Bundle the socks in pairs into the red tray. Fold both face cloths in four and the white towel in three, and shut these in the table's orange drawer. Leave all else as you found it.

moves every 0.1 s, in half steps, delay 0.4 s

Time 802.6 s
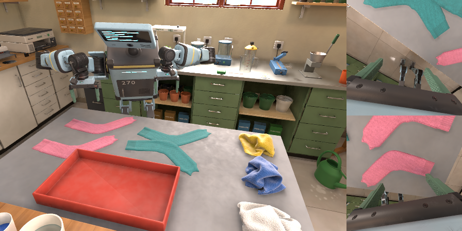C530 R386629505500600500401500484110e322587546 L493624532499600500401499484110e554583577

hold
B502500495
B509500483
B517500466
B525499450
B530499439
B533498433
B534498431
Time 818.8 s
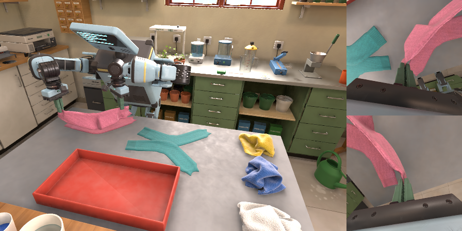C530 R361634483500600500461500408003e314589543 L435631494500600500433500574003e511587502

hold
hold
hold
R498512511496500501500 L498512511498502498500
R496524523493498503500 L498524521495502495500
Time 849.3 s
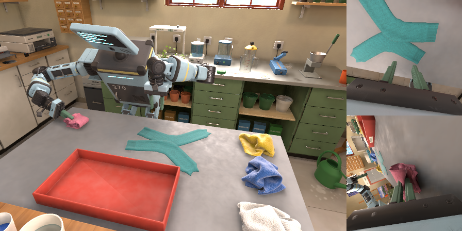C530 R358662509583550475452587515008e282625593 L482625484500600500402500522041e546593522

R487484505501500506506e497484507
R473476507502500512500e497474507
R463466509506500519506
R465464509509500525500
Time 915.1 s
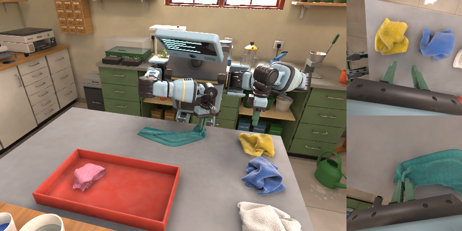C530 R540659490489599494411488456005e470601495 L593621450500600500471500404040e654589491

R448464486501518494500e444482517
R444464484500520490500e435488521
R442468485502522489500e431494523
R440470485502522489500
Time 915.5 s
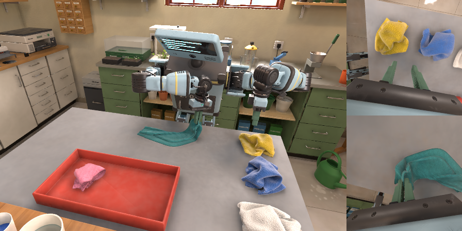C530 R531647487491599495407490465005e460595498 L593621450500600500471500404040e654589491

R439478489502524487500
R439482491501524485500
R440488493501524485500
R442494497499522486500
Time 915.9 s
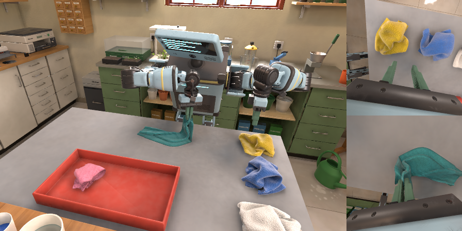C530 R519640483498600497402497480005e446593503 L593621450500600500471500404040e654589491

R443500501499524486500
R443506501499526482500
R443514503496526478500
R442520503495526476500e426532569
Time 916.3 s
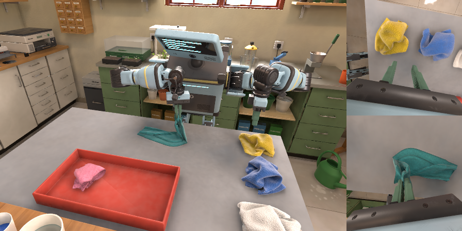C530 R508637482507600497400507495005e434595508 L593621450500600500471500404040e654589491

R444524505497524476500e429534575
R446526506497522474500e436536580
R449528508495518474500
R453530509495516474500
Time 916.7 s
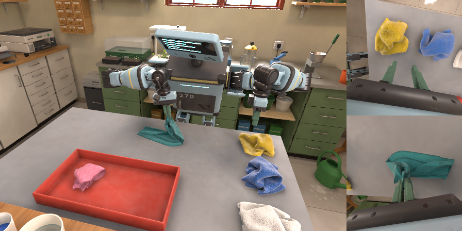C530 R495639483520598492403521513005e419601519 L593621450500600500471500404040e654589491

R457538510495512474500
R459544510495510474500
R463550511493508475500
R466552515493506477500
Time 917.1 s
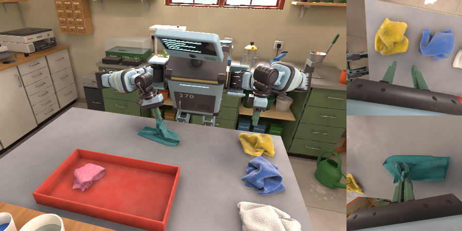C530 R484645484536592485412539527005e405609536 L593621450500600500471500404040e654589491

R470548514494506479500
R476540511495506483500
R485524507498502490500
R494510501499500496500
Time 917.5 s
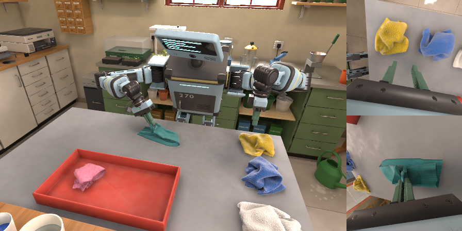C530 R475655487551583478423556530005e397616554 L593621450500600500471500404040e654589491

hold
hold
hold
hold
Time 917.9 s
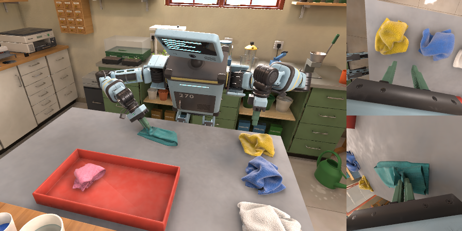C530 R471662489559577474430564531005e395619566 L593621451500600500471500404040e654589491

R498496502500500500510
R496492503500500500517
R493490503
R491488504500500500515
R489478504503500504500
R487468505504498511510
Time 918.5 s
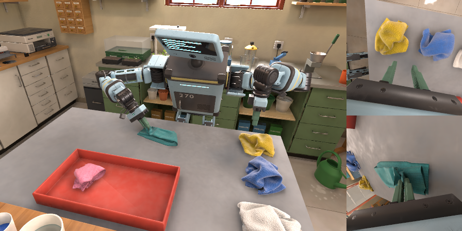C530 R470662489559577474430564531012e395619566 L593621450500600500471500404040e654589491

R485456505506496521500
R485450505508494529504
R494458501508492531500e508476447
R507470497508492531503e514476434
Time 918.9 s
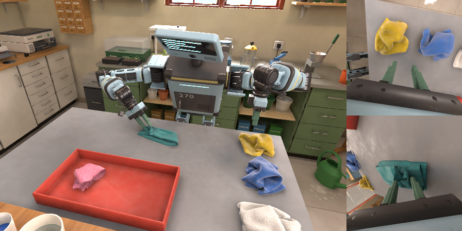C530 R468658490557578475428562531040e394618568 L593621450500600500471500404040e654589491

R526480487508492531500e523478416
R543484480510490531500e535474397
R556488475510490529500
R563488469510490529504
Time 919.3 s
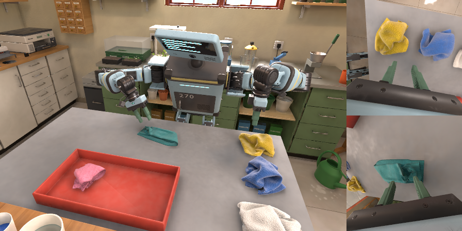C530 R466649490541589482416545530051e395614560 L593622450500600500471500404040e654589491

R569488468510490529500
R569490468509490527500
R560492472508490523500
R549492478508492519500
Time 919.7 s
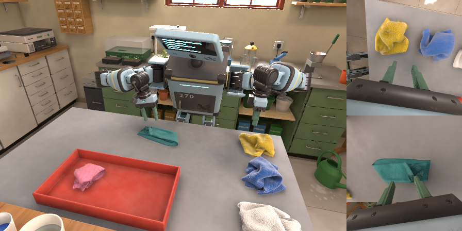C530 R476645486522597491406523526055e403609540 L593622450500600500471500404040e654589491

R528496488504496511500
R509498496
hold
hold
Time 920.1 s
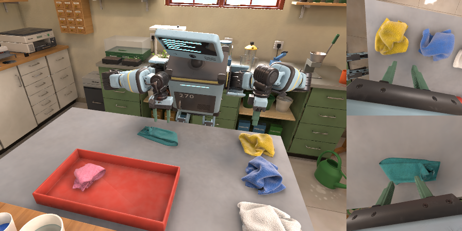C530 R490643479503600499402503520055e420603518 L593621450500600500471500404040e654589491

R513516495501496504500
R527534493502494508500
R537544491502494512500e539506470
R537546491502494512500
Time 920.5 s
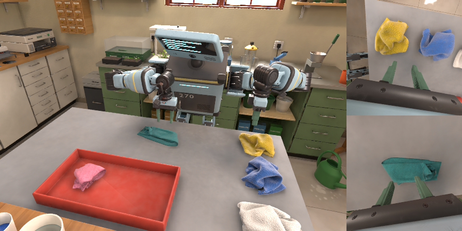C530 R492643478500600500402500519055e425601513 L593621450500600500471500404040e654589491

R533546492502494510500
R527544495502494508500
R515538495
R506534497
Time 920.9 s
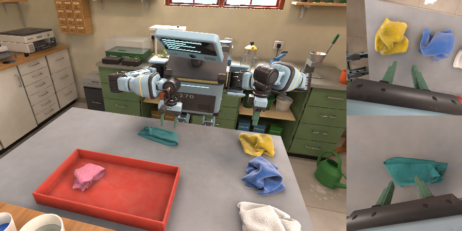C530 R498650477493600501401493515055e431602509 L593621450500600500471500404040e654589491

R500532500
R500530500
R500526500
R500524500
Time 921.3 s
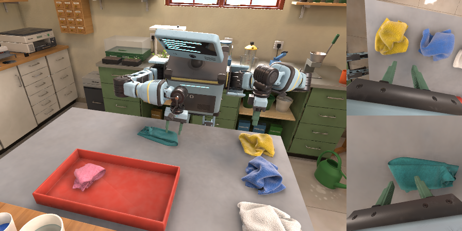C530 R503659475488599502401488511055e438606504 L593621450500600500471500404040e654589491

R500522500
R500520500
R500512500
hold
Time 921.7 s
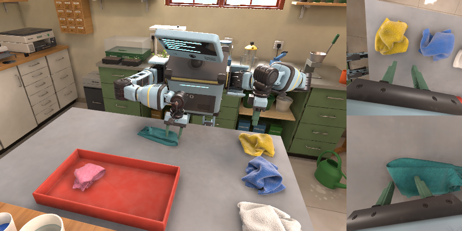C530 R503665476488599502401488511055e438609504 L593621450500600500471500404040e654589491

hold
hold
R500504500500500500493
hold
hold
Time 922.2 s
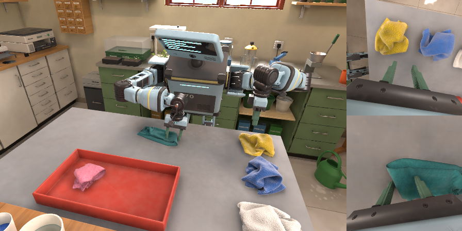C530 R503668476488599501401488511055e438611504 L593621451500600500471500404040e654589491

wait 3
R502504500500500500490
hold
R502506500
hold
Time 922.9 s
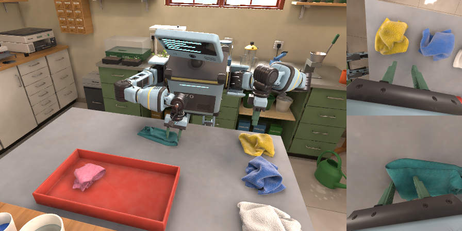C530 R502668476488599501401487511049e438611504 L593621451500600500471500404040e654589491

R502506500500500498490
R502506500500500498490
R504506501500500498496
hold
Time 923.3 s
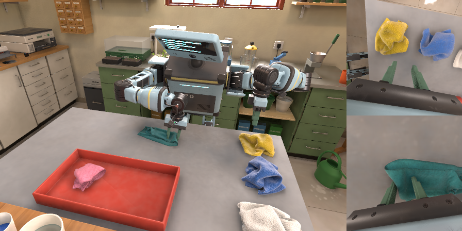C530 R502668476487599501402487512040e438611504 L593621451500600500471500404040e654589491

R504508499502500498490
hold
R504508501499498496497
hold
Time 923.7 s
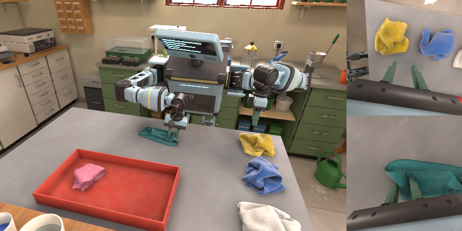C530 R502667476486599501402486512028e438611504 L593621451500600500471500404040e654589491

R502510502502500498491
hold
hold
hold
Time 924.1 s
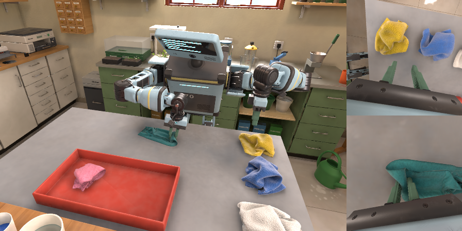C530 R502667476487599501401487511018e438611504 L593621451500600500471500404040e654589491

R504510501500500498495
R504510501500500498495
hold
R502512502
hold
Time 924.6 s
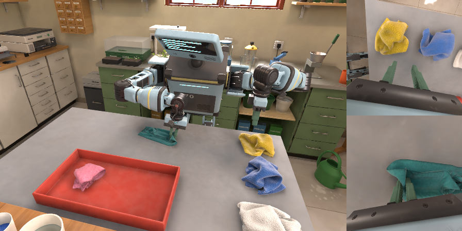C530 R502667476487599501402487512008e438611504 L593621451500600500471500404040e654589491

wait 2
R498494502500502492500e483494509
R495474505499504484500
R489458504496506480500
R487452505494506481500
R487456505496506480500
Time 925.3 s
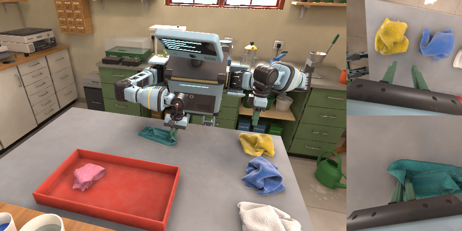C530 R502667476487599501402487512008e438611504 L593621451500600500471500404040e654589491

R485464507496506478500
R481472508495506476500
R477478508493508475500
R476482511493508473500
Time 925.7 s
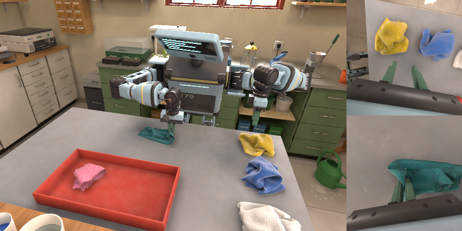C530 R500660476499600499401500516008e431609509 L593621450500600500471500404040e654589491

R474484511492506471500
R472486512490506471500e442516568
R468488514490508471500e445516574
R468490514490508469500e448520579
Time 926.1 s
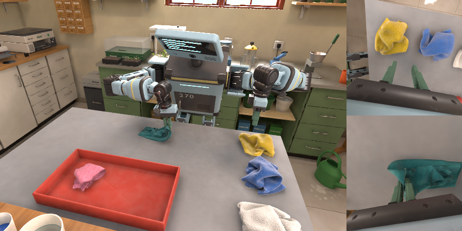C530 R496653478516599494404517520007e420610517 L593621450500600500471500404040e654589491

R468494514490506469500
R468498514492506471500
R468500514492506471500
R468506514492504471500
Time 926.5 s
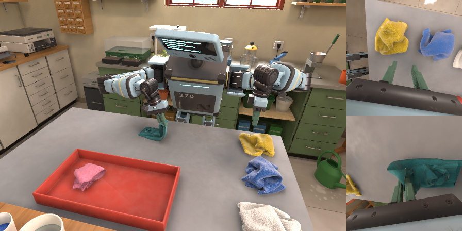C530 R490650481536592486411538523007e408614531 L593621450500600500471500404040e654589491

R468512514492504471500
R466516515492504471500
R466518515493504473500
R466520515493504475500
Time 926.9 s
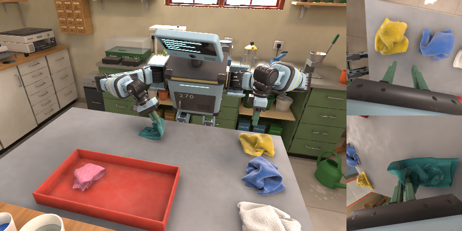C530 R483649484554581478422558524007e399618549 L593621450500600500471500404040e654589491

R466522513493502477500
R465524511494502481500
R468528512497502484500
R470528512497502486500
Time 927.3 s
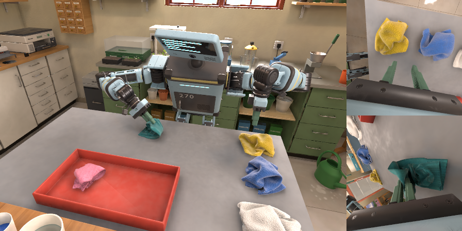C530 R476652487569567472437574522007e395621566 L593621450500600500471500404040e654589491

R473526509496500489500
R485516505497500493500
R494506503
hold
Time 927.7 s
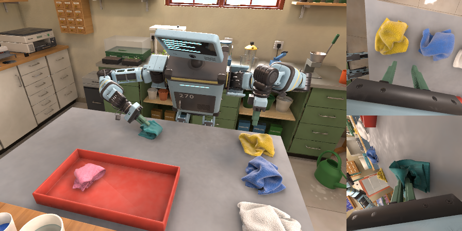C530 R468658490577555468449583520007e394621577 L593621450500600500471500404040e654589491

hold
hold
hold
hold
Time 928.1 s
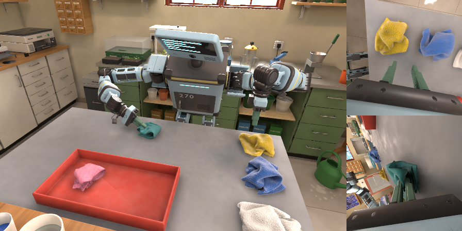C530 R465661491580550466454587519007e394620581 L593621450500600500471500404040e654589491

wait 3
R500498500500500500505
R498496500502500500511
R498496500
R496494501500500500508
R494492503
R491488506500500502507
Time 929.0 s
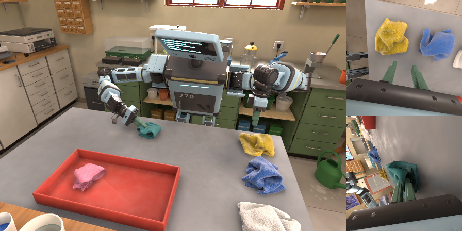C530 R465661491580550466454587519012e394620581 L593621450500600500471500404040e654589491

R480480510502500510500
R470470512505498517505
R468466514507496523500
R470466512507496525507
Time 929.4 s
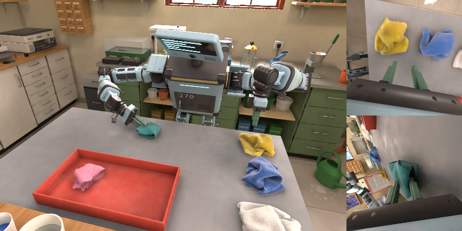C530 R464660491580550467454587519026e394620581 L593621450500600500471500404040e654589491

R481470508505496526500
R492474502503496526507
R502478498501492524500
R505480495499488525508
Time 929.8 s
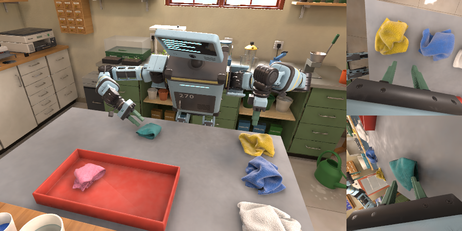C530 R458654494574560469444580521038e394616584 L593621450500600500471500404040e654589491

R509480494497486527500e501500453
R511480494497482527507e501498451
R511482494495478527500
R511484492495476527507
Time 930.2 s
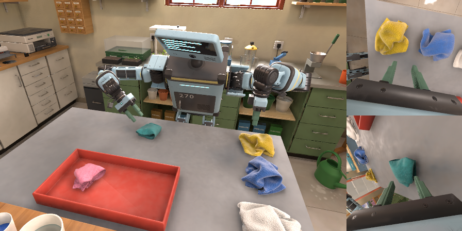C530 R456648495563573474429568520052e394616580 L593621450500600500471500404040e654589491

R513484491495474527500
R515484491495472527507
R515486491495470525500
R513488491494468523505
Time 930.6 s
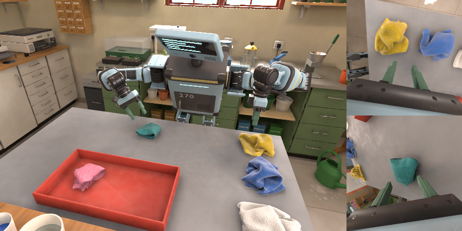C530 R458644493550584479416553509067e394616570 L593621450500600500471500404040e654589491

R513492491496468523500
R513494493498470521505
R513496493498470519500
R511498496498470519504
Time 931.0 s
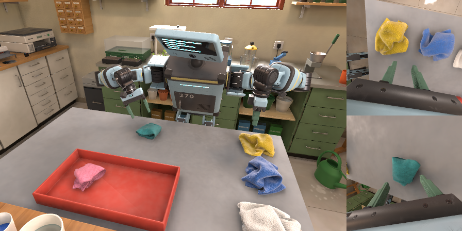C530 R461640491537592485407535488081e396615557 L593621450500600500471500404040e654589491

R511502496499470516500
R509504496499470515504e516490468
R510508498499466515500e512492475
R510510498499466515503
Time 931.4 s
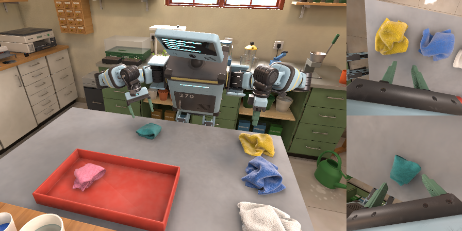C530 R464639490524597490409518463095e401614544 L593621450500600500471500404040e654589491

R512514498500466512500
R511514496500464512503
R509514496502464512500e510494480
R510514498502466510503e508482486
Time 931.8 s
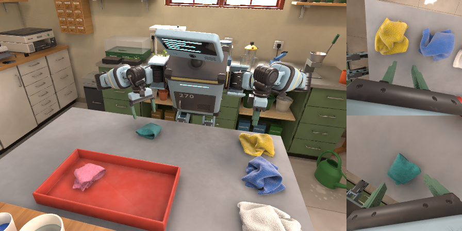C530 R466640489515599493417509445099e403613539 L593621450500600500471500404040e654589491

R510514498502468510500e508486486
R508514498502470510500e511492484
R507512497502474508500e510490486
R506510499501476506500e508484490
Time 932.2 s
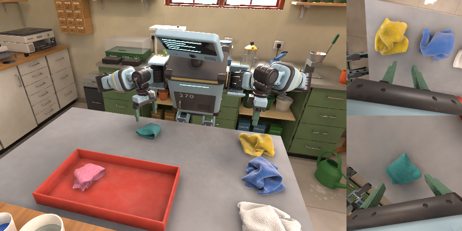C530 R468643488508600497434503425105e406613534 L593621450500600500471500404040e654589491

R504506499501486504500e507488493
hold
hold
hold
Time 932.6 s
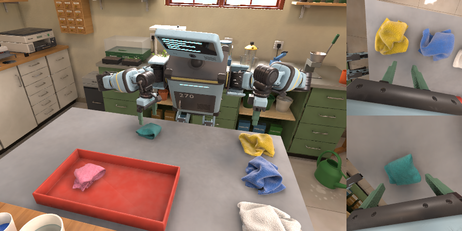C530 R470646488502600499453500412108e408610531 L593621450500600500471500404040e654589491

R506522501500494500500
R513544502500490500500
R513554502502490500500
R510550498500494500500
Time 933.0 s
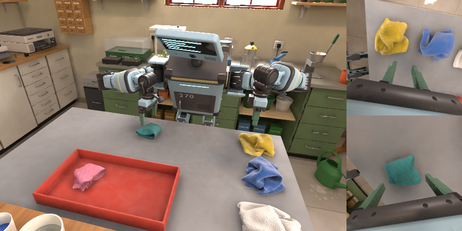C530 R471646488500600500458500409108e409608530 L593621450500600500471500404040e654589491

R506546499500496500500
R502542500
R500540500
R500536500
